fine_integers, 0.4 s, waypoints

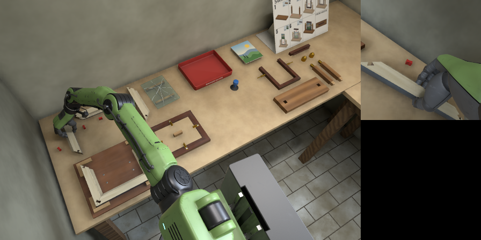R 376 -694 843, 0 0 -100, 99 11 0, 23, tips 15 27 124, 24 64 125, 6 65 125, -10 40 62. Base. Camera 156 83 1922, -22 -50 -84, -92 39 1
37643,-69374,84346,-20985,-23371,-67,2308,1508,2664,12408,2390,6439,12523,599,6506,12457,-1017,4022,6211,0,0,0

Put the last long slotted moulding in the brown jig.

37418,-69737,85129,-20492,-22993,795,824,1695,4306,11943,2287,5527,12231,601,5715,12171,-1017,4125,5804,21,0,-3
